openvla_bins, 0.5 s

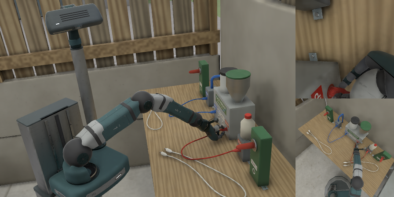R 416 173 1681, 74 -22 63, 11 97 20, 2, tips 15 36 124, 16 62 126, 6 44 69. Base. Camera 1780, -11 -90 -42

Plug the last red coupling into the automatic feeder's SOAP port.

119 134 133 128 125 127 0 128 133 126 128 125 127 128 128 128 128 128 128
